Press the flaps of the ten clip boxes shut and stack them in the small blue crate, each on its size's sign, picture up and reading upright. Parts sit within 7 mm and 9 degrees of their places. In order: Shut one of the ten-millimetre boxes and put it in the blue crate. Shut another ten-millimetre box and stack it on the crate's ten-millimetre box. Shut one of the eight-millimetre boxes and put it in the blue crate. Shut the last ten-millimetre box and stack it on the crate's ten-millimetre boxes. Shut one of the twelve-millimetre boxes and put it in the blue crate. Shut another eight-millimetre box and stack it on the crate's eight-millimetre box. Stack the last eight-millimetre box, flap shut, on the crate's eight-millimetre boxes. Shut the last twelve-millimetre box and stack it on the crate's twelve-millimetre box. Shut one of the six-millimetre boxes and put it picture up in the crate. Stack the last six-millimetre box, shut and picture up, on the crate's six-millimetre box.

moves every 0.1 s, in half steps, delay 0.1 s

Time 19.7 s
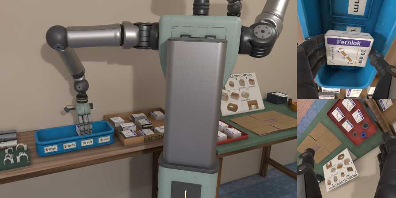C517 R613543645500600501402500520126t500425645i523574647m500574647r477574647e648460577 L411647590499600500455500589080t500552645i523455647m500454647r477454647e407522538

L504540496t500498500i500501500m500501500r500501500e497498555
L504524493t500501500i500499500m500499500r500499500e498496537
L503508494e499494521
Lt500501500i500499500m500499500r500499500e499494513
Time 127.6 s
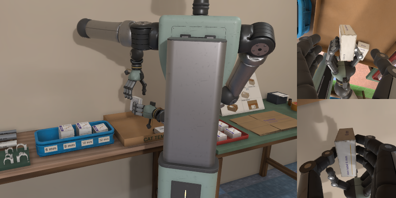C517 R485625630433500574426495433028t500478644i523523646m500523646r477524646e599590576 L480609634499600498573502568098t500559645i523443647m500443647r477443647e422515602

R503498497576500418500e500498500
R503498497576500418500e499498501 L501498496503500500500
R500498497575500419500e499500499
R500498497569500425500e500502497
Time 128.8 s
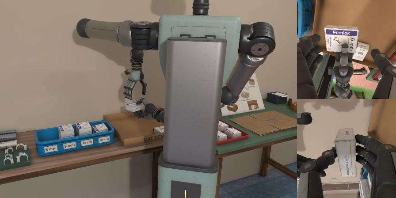C517 R485625630433500574499600500028t500478644i523523646m500523646r477524646e599590576 L480609634499600500573501568098t500559645i523443647m500443647r477443647e422515602

L493532487500498497500
L491544486500496497500
L493548487t500498500i500501500m500501500
L498544493501498499500t500494500i500505500m500505500r500504500
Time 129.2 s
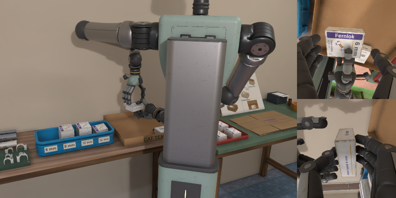C517 R485625630433500574499600500028t500478644i523523646m500523646r477524646e599590576 L478617632500600500572500569098t500559645i523443647m500443647r477443647e420518600

L503534497t500491500i500508500m500508500r500507500
L503518497t500489500i500511500m500511500r500510500
Lt500500501i500499500m500501500r500499500
Lt500499501i500499500m500501500r500499500
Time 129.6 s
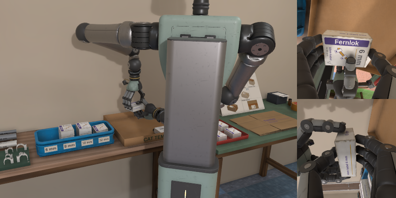C517 R485625631433500574499600500028t500478644i523523646m500523646r477524646e599590576 L478624631500600500572500570082t500551645i523451647m500451647r477450647e421520600

Lt500496500i500501500m500501500r500500499
Lt500492500i500505500m500504500r500504500
Lt500492500i500506500m500505500r500505500
Lt500493500i500506500m500507500r500505500
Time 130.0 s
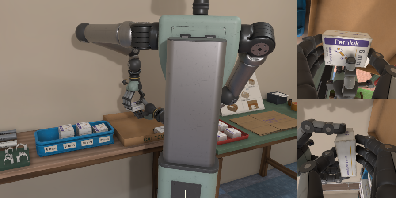C517 R485625630433500574499600500028t500478644i523523646m500523646r477524646e599590576 L478623631501600500572500570081t500549645i523451647m500450647r477450647e421520600

Rt500505499i500498500m500497500r500497500
R503498497t500502500i500499500m500499500r500499500
Rt500499500i500501500m500501500r500501500
R504498496 Lm500505500r500503500
R504498493t500499500i500501500m500501500r500501500
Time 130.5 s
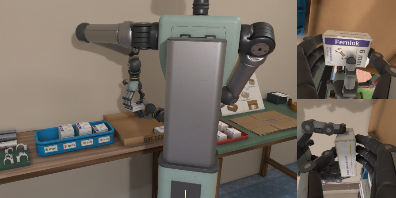C517 R485625630433500574499600500029t500477644i523524646m500524647r477524647e599590576 L478623631501600500572500570080t500549645i523452647m500452647r477451647e421520600

R510498487501500499500t500499500i500501500m500501500r500501500
R522498477t500497500i500503500m500503500r500503500 L499498499i500504500
R543498455t500491500i500507500m500507500r500507500 L486498506
R563496441t500490500i500507500m500507500r500507500 L466498509500498500500
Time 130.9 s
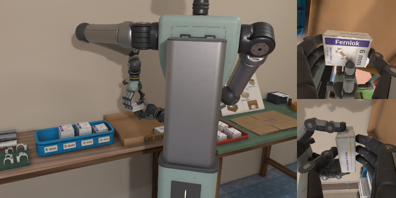C517 R487625628433500574500600500032t500475644i523525646m500525647r477526647e601591576 L478623632501600500572499570080t500550645i523452647m500452646r477451647e421520600

R584496456t500492501i500506500 L439498488500488500500
R600494486501500501500m500503500 L414500462500476500500
R599494527e592480511 L401502444500468500500
R594492561r500501500e585472515 L396502438501462501500
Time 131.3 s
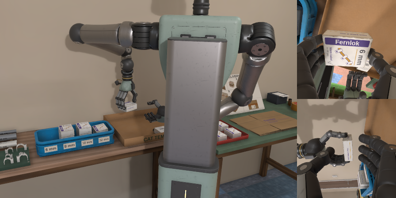C517 R505625620433500574500600500048t500466645i523532646m500532647r477532647e618591575 L465624629501600500565500576080t500550645i523452647m500452646r477451647e414521588

R592492575 L396500435500458503500
R590492576 L398500438499454501500e479510377
R592494575 L401502438499452501500e488506383
R593494576 L398502435499450501500e497494394
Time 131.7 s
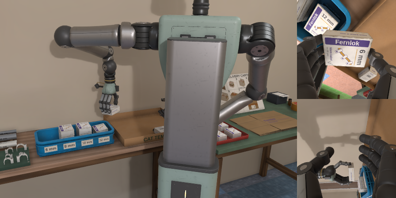C517 R525624635432499574500600501049t500466645i523533646m500533647r477533647e635583579 L442624615500600500538500592080t500550645i523452647m500452646r477451647e406523560

R588494571 L398500438499450501500
R586492572 L396500438499450501500
R573494560 L398502438501452501500
R557494547 L397502437500454503500e514500433
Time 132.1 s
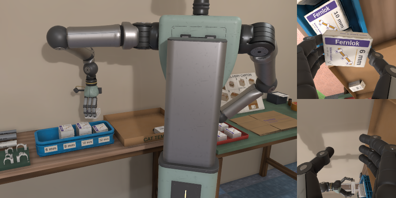C517 R544622652432499574499600501049t500466645i523533646m500533647r477533647e647574582 L419625600500600499500501600080t500550645i523452647m500452646r477451647e407521537

R536496529 L397502437499458501500e515504445
R520496514 L397502437500462500500e511502460
R510498504 L398506438500468500500e508496472
L410508446499476501500e505500486
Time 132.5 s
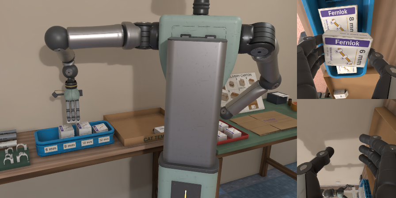C517 R553621659432499574499600501049t500466645i523533646m500533647r477533647e650571582 L396626586500600499468501595080t500550645i523452647m500452646r477451647e410521524

R501500499 L433512460499486501500
L459512477
L481506490
L496500496
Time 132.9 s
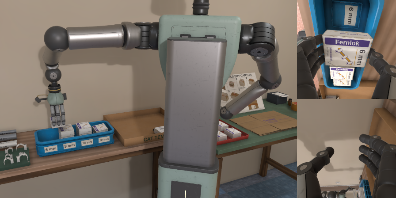C517 R553622660432499574500600501049t500466645i523533646m500533647r477533647e650571582 L381629577501600498457502590080t500550645i523452647m500452646r477451647e411521522

hold
hold
hold
L487502487501500501500
